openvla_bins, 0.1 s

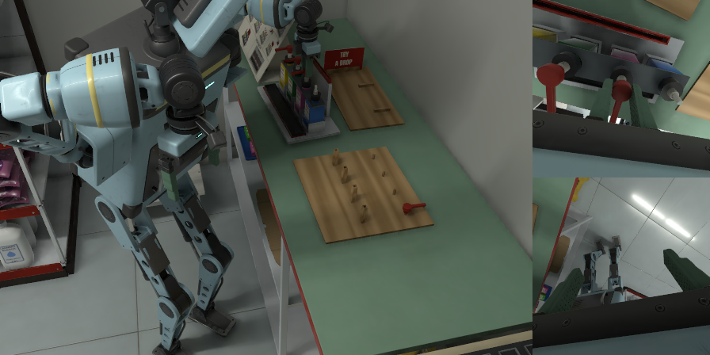R -137 -3 999, 1 75 67, -56 56 -62, 110. L 135 -356 1750, 3 73 68, 32 64 -70, 24. Base. Camera 1091, 0 -75 -67

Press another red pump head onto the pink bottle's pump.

128 128 128 128 128 128 255 128 126 126 128 128 128 3 128 128 128
